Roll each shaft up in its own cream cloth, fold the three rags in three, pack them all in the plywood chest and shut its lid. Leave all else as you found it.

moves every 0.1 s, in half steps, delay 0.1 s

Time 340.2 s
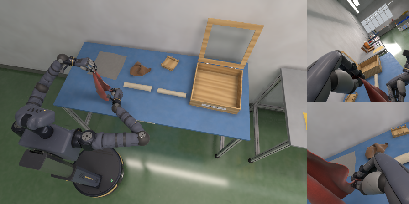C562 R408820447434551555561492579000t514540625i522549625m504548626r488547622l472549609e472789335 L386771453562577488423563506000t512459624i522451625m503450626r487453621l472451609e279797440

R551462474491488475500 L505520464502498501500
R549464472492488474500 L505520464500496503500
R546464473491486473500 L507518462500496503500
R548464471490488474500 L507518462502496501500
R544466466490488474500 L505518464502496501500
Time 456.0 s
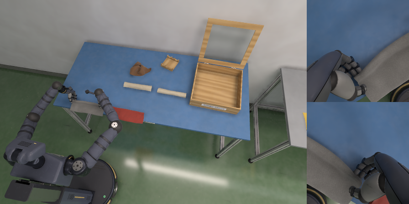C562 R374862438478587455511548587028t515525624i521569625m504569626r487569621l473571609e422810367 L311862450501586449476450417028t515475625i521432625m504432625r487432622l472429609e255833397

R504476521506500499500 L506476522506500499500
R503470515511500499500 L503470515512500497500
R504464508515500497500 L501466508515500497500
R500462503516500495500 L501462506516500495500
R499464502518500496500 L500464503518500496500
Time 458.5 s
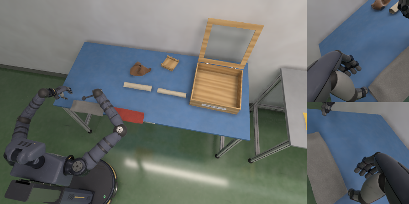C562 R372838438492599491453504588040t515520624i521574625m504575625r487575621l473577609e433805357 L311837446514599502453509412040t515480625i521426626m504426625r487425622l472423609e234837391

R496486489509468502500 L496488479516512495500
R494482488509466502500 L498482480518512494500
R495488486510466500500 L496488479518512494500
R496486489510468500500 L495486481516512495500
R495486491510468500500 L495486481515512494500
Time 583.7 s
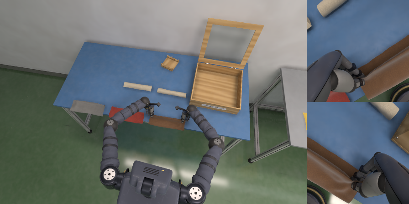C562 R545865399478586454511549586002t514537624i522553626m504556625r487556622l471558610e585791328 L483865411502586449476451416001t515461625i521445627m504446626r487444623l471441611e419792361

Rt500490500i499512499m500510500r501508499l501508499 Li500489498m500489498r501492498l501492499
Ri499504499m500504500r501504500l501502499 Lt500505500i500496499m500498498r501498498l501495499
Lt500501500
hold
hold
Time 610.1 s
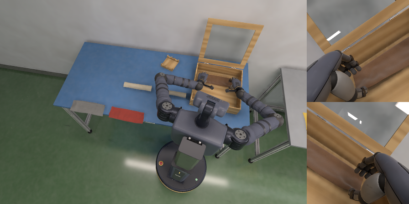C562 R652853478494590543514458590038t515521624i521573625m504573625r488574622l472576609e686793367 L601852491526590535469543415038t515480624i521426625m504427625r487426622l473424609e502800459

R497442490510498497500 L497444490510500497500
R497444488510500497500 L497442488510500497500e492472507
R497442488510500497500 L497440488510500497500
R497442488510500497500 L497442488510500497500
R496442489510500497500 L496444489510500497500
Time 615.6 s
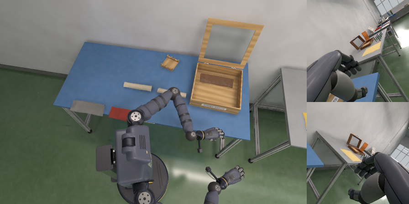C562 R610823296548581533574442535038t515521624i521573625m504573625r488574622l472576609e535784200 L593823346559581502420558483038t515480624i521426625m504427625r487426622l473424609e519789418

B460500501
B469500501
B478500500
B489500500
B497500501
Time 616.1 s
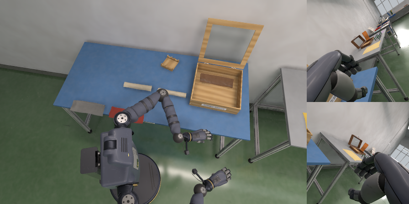C562 R595822294548581533574442535038t515521624i521573625m504573625r488574622l472576609e520784198 L578822345559581502420558483038t515480624i521426625m504427625r487426622l473424609e503789416

B498500506
B496500514
B493500524
R493496502 L493496502 B491500533
B489499542
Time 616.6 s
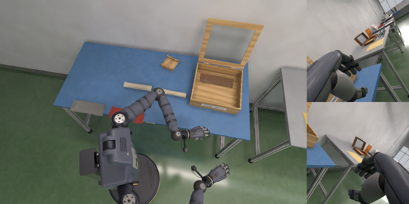C562 R593823305545581536571442540038t515521624i521573625m504573625r488574622l472576609e524784204 L572823354558581506422558478038t515480624i521426625m504427625r487426622l473424609e492789420

R499500504 L499500504 B487499549
B485499554
B484499560
R497498500 B482499566
Re502492501 B480499571
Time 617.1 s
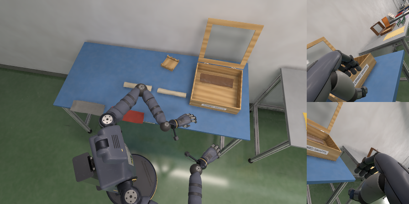C562 R581823338536581545561442554038t515521624i521573625m504573625r488574622l472576609e536784224 L550823382555581518428558461038t515480624i521426625m504427625r487426622l473424609e458789428

B479498575
R499498502 L499500502 B479498579
R499500502500498500500 B478498581
B478498581
R500498497 B477498582
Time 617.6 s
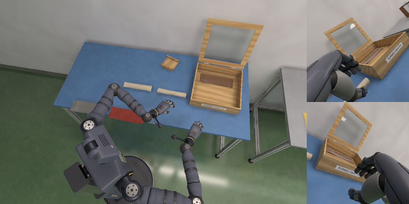C562 R553823377521581554542442570038t515521624i521573625m504573625r488574622l472576609e544783255 L511823410548581534443558442038t515480624i521426625m504427625r487426622l473424609e409789427

B477498582
B478498580
B479498578
B479498575
B480498571
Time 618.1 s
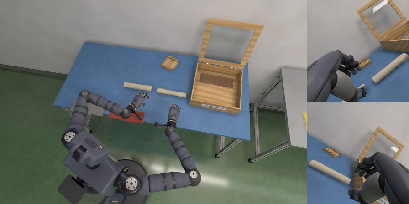C562 R514823407504581558518442580038t515521624i521573625m504573625r488574622l472576609e542783288 L464823425535581547463558427038t515480624i521426625m504427625r487426622l473424609e361789411

B482498566
B483498560
L503500500 B485499555
B487499548
R504500498 B488499542
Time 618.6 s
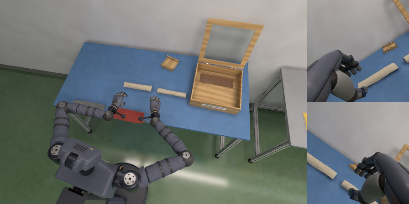C562 R480823420491581557500442582038t515521624i521573625m504573625r488574622l472576609e534783311 L427823427524581553480558421038t515480624i521426625m504427625r487426622l473424609e331789390

B490499535
L501500498 B493499528
B495499520
B497499511
R503502500500502500500 L504500501
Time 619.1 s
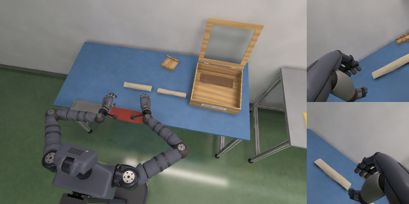C562 R466823423485581556492442581038t515521624i521573625m504573625r488574622l472576609e530783319 L412823425519581555488558419038t515480624i521426625m504427625r487426622l473424609e320789379

hold
R503500500
hold
hold
hold
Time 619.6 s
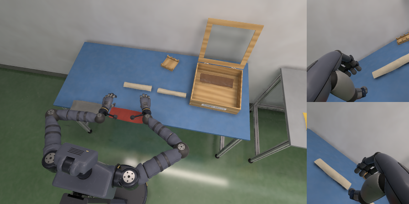C562 R466823423486581556493442581038t515521624i521573625m504573625r488574622l472576609e530783319 L413823425519581555488558419038t515480624i521426625m504427625r487426622l473424609e320789379

hold
R486518476506506499500t500497500i500503500m500503500r500503500l500503500 L485520483506506499500t500503500i500498500m500497500r500497500l500498500 B500500500
R471538452508510499500t500494500i500506500m500506500r500506500l500506500 L469542468511512499500t500506500i500494500m500494500r500494500l500494500
R463544443511512499500 L462550461512514497500
R462540445512512497500e492550497 L462548461512514497500
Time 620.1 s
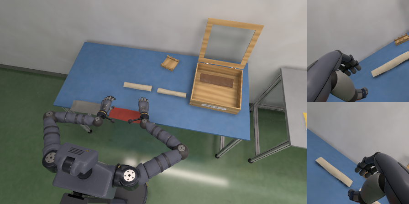C562 R462829415490578562498438578047t515516624i521578625m504578625r488579622l472581609e530792317 L408830420523577559483563424047t515484624i521422625m504422625r487421622l472419609e312794375

R462542445511512499500e489548501 L464550462513514500500i500499500e452522470
R466544446513512500500e485552503 L467550464513514500500e458522470
R469550448514510498500 L476554466515510497500e472534474
R474554452514508498500 L485560468518504496500e493546479
R482562458517504498500 L489564469518502496500e506552482
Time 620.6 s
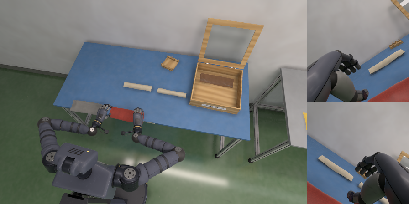C562 R453841401498570572504429570049t515515624i521579625m504579625r488580622l472582609e526806317 L401844410530568567477574436050t515486624i521421625m504421625r487420621l472418609e304803368

R490568464521500496500 L493566467518500496500e512554484
R494572465522500494500 L495564468519500495500e517554485
R493570467521500493500 L495562471519500495500e519552485
R493572477516500495500 L496566482515500497500e523546487
R496574489512500497500 L499568494510500497500e526540490
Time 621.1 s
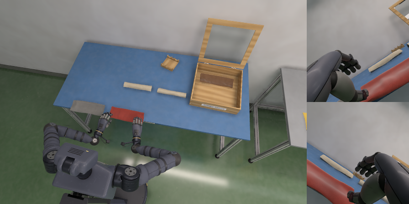C562 R452858393500556583502417556049t515515624i521579625m504579625r488580622l472582609e521818313 L399859403533555577480583449050t515486624i521421625m504421625r487420621l472418609e307814364

R498576499510500497500 L500568503508500499500e527538491
R501570506508500499500 L501564506506500499500e527534491
R500544503 L500540503503500500500
R500514500
L500500500
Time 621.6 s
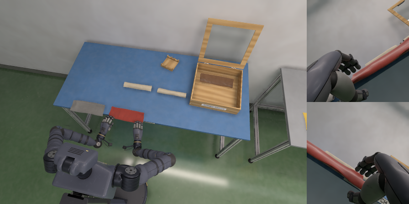C562 R451874393501550587501413550049t515515624i521579625m504579625r488580622l472582609e514828314 L399874404534550580481587454050t515486624i521421625m504421625r487420621l472418609e314824362

hold
R502500504 L501500506
R506500525 L506500525
R510500546 L510500546
R513500555 L513500555
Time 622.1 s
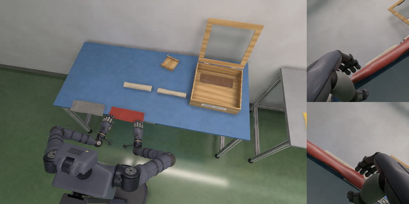C562 R452874398501550587501413550049t515515624i521579625m504579625r488580622l472582609e513827315 L400874409533550580481586454050t515486624i521421625m504421625r487420621l472418609e315823363

R512498553 L511498551e516490515
R507498531 L507498531
R501498508
R500498500
hold
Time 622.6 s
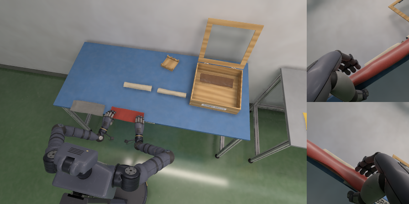C562 R454874405501550587501413550049t515515624i521579625m504579625r488580622l472582609e512827318 L402874416533550580481586454050t515486624i521421625m504421625r487420621l472418609e317822365

R500498500
R500490497 L498490499
R499480494 L498480496
R499476492 L498476493
R499478492e510488500 L499476492
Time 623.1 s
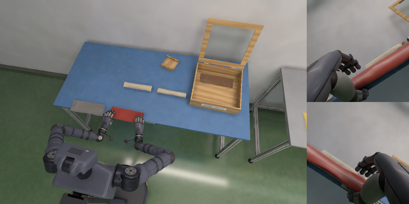C562 R454870404501550587501413550049t515515624i521579625m504579625r488580622l472582609e513825317 L402870415533550580480586454050t515486624i521421625m504421625r487420621l472418609e316821365

R500480500e508486506 L500478500
R501480508 L503480510
R501480511 L503480512
R503478512 L501478511
R505482514 L503482512
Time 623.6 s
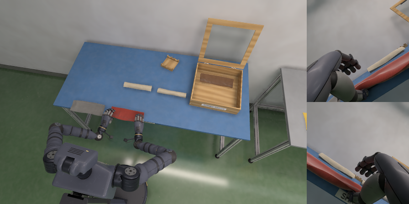C562 R454865406501550586501414550049t515515624i521579625m504579625r488580622l472582609e515822318 L402865417533550580480586453051t515487624i521421625m504421625r487420621l472418609e314818366

R505486516 L504486518
R503494512 L503492515t500496500e507492508
Lt500492500
R500502503 Lt499490500
Lt500488499
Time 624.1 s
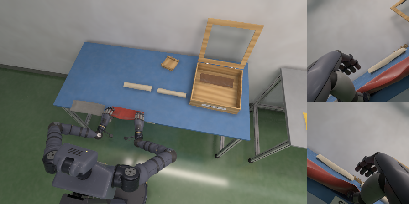C562 R455863408501550587501413550049t515515624i521579625m504579625r488580622l472582609e515821319 L402863418533552579480586452057t515493624i521421625m504421625r487420621l472418609e314816367

Lt500487499
Lt500485499
R500502503 Lt500484499
Lt500483499
Lt500482499
R502502501 Lt500481499
L501496511t500480499
Lt500480498
R500504500t500509500i500492500m500491500r500491500l500492500 L501498506t500494500i500508500m500508500r500508500l500508500
R500510497t500513500i500488500m500488500r500488500l500488500 L500502497t500497500i500512500m500512500r500512500l500511500
R498510496i500488500m500488500r500487500l500489500 L499510489t500507500i500512500m500512500r500512500l500511500
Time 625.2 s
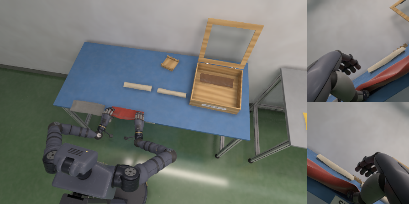C562 R455863408501550587501413550041t515519624i521575625m504575625r488575622l472577609e515822319 L402863418533551579480586453042t515482624i521425625m504425625r487424622l472422609e314817367

R498504496t500501500i500499500m500499500r500494500 L497506490t500496500i500499500m500498500r500504500l500504500
Rt500505499i500497499m500498499r500495500l500495500 Lt500486499i500499500m500497500r500501500l500501500
Rt500502500i500497500m500497500r500498500l500497500 Lt500492500i500504500m500504500r500503500l500504500
Lt500490500i500505500m500505500
Rt500498500i500501500m500501500r500499500l500498500 Lt500497500i500505500m500505500
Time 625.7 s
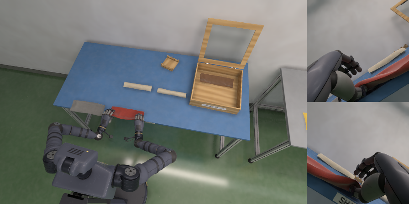C562 R454864408501550587501413550023t515528624i521566625m504566625r488564622l472567609e515822319 L402864417533550580481586454029t515477624i521432626m504432625r487433622l472431609e314817366

Rt500506499i500497499m500498499r500496500l500496500 Lt500496500m500502500
Rt500502500i500499500m500499500r500501500l500501500 Li500502500r500504500l500504500
Rt500504500i500497500m500498500r500497500l500497500 Lt500492498i500506498m500503499r500505500l500505500
R500498497t501508498i500495499m500497499r500497500l500497500 Lt500498500i500502500m500501500r500503500l500502500
Rt500498500i500501500m500501500r500501500l500501500 Lt500493498i500504499m500502499r500503500l500503500
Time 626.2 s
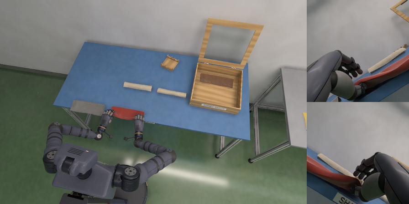C562 R454864408501550587501413550018t515531624i521563625m504564625r488562622l472564609e515822319 L402864416533550580480586454017t515469623i521439625m504436625r487439622l472437609e314817366

Rt499497501i500502501m500501501r500504499l501504500 Lt500501500i500498500m500500501r501500500l500500499
Rt499495502m500501501 Lt500502501i500497500m500499500r500496500l500496500
Rr500502500 Li500496501r500495500
hold
hold
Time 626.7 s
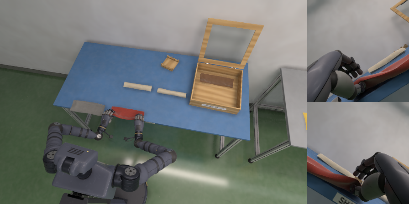C562 R454864407501550587501413550020t515529625i521565626m504564625r488565621l473567609e515822319 L402864416533550580480586454019t515470624i521436625m504436625r488437622l472434609e314817366

hold
R502500504486500502500 L500500503488500503500
R502500507472500506500 L501500506472500506500
R502498507468500508500e518470506 L502498507467500507500e486466512
R501500506467500507500 L502500507467500507500
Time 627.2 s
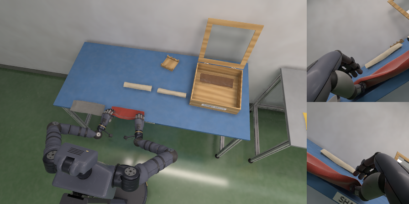C562 R455865408499561579503421561020t515529625i521565626m504564625r488565622l473567609e517820319 L402865417532561572478579443020t515471625i521436625m504435625r487435622l472433609e312815367

R501500506467500507500 L502502507465500509500
R499500507465500509500 L501500506465500509500
R502502507465500509500 L501500506467500507500
R502502507467500507500e508460519 L501502508467500507500e501462516
R502502507467500507500 L501502508465500509500
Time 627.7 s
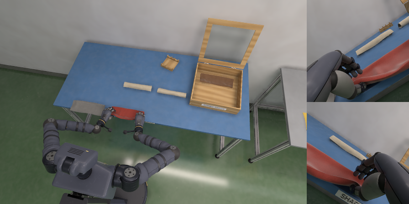C562 R455866409494584553508447585020t515529625i521564626m504564625r488565622l473567609e520810323 L402866418527585546474552419020t515471625i521436625m504435625r487435622l472433609e310804371

R501502508467500507500 L502504507465500509500
R502504507465500509500 L502504507467500507500
R501504506465500509500 L502504507468500508500e514460518
R501506506467500507500 L501504506467500510500
R502506507465500506500 L499506507465500509500
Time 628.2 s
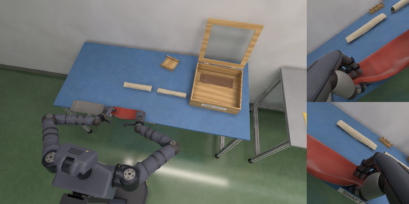C562 R455868410488596524511477597020t515529625i521564626m504564625r488565622l473567609e520800329 L403868419520596517471523407020t515471625i521436625m504435625r487435622l472433609e313794375

R501506506465500509500e488458531 L501506506467500507500
R501504506468500508500 L502504504469500507500
R500502503482500504500 L500502503481500505500e517474511
R500500500494500501500
R500500497497500500500
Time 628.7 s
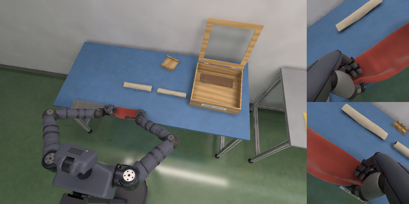C562 R455869410484599503511499599020t515529625i521564626m504564625r488565622l473567609e517793334 L403869419516599496470501405020t515471625i521436625m504435625r487435622l472433609e317787379

hold
R500502500m500501500
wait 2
R500504500 L500502500
R500506500 L500506500
L500504500498500499500
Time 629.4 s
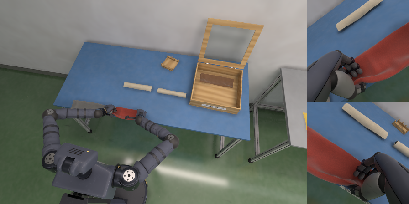C562 R455869410484599503511499599020t515529625i521564626m504564625r488565622l473567609e517793334 L403869419516599496470501405020t515471625i521436625m504435625r487435622l472433609e317787379

hold
hold
Rt500505500i500494500m500497501r500496500l500496500 Lt500495500i500505500m500503501r500504500l500505500
Rt500506500i500493500m500496501r500495500l500495500 Lt500494500m500504501r500505500l500506500
Rt500506500i500493500l500495500 Lt500494500i500506500m500504500r500505500l500506500
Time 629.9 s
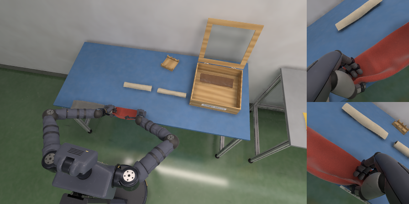C562 R455869410484599503511499599013t515533625i521560626m504561625r488562621l473564609e517793335 L403869419516599496470501405014t515468625i521439626m504438625r487438622l472437610e317787379

Rt500506499i500493499m500495500r500495500l500495500 Lt500495500i500506500m500505500r500505500l500506500
Rt500506499i500493499m500495500r500496500l500495500 Lt500495500i500506500m500505500r500505500l500506500
Ri500493499r500496500l500494500 Lt500495500i500506500m500505500r500505500l500506500
Rt500504500m500495500r500496500l500494500 Lt499494500i500506500m500505500r500505500l501506500
Rt500505500i500494499m500495500r500496500l500494500 Lt499493499i500507499m500505500r500505500l501506500
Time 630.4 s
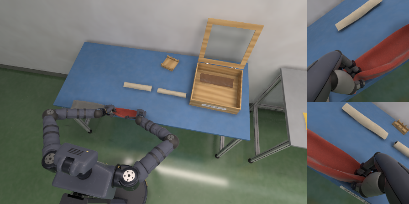C562 R455869410484599503511499599002t515537625i521553626m504555625r488555621l473556610e517793335 L403869419516599496470501405003t516463625i521446626m504444625r487445622l472446610e317787379

Rt500506499r500496500l500494500 Lt499491499i500508498m500505500r500505500l501505500
Rt500504499m500499500r500495500l500495500 Lt500495499m500506500r500505500
Rt500512497i499494498m500498499r500495500 Li499504499m500506500r500505500
Rt501519494i499491497m500496498 Lt500492498i499504499m500501499
Rt502523492i499488496m500495498 Lt501485496i499507498m501502498
